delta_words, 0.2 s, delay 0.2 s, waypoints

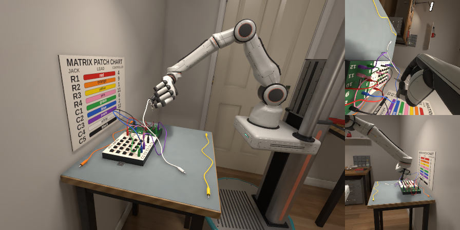R -89 233 749, -73 53 -44, 50 -4 -87, 0, tips 25 53 154, 26 76 155, 9 64 89, -14 60 80, -31 59 72. Base. Camera 413, 3 34 94, 100 -9 0

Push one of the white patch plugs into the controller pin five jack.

R left 6 down 36 near 1 tipnear 1 cw 1 tipleft 2t503523487i505480487m500499501r500500500l501499500 B500500500
